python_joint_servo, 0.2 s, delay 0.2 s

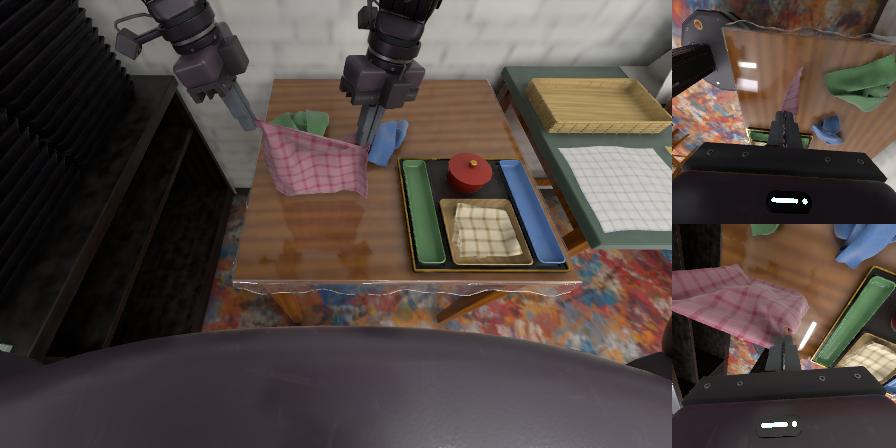R joints 131 20 -120 92 -64 48 -41, 483 -49 924, -13 18 -97, 40 -89 -22, 2. L joints 134 37 -120 97 -73 44 59, 491 146 951, -6 -26 -96, 100 -2 -6, 2. Torso joints 555. Base. Head 0 60. Camera 122 0 1249, 50 0 -87, 0 -100 0
right.servo_j([2.286, 0.347, -2.102, 1.608, -1.120, 0.840, -0.710])
right.gripper.move(0.002)
left.servo_j([2.334, 0.649, -2.089, 1.685, -1.268, 0.773, 1.033])
left.gripper.move(0.002)
torso.move(0.555)
base.move(0.000, 0.000, 0.000)
head.move(0.000, 1.046)

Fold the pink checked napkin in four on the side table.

right.servo_j([2.355, 0.454, -2.016, 1.810, -1.157, 0.828, -0.600])
right.gripper.move(0.004)
left.servo_j([2.467, 0.737, -2.088, 1.885, -1.269, 0.833, 1.156])
left.gripper.move(0.003)
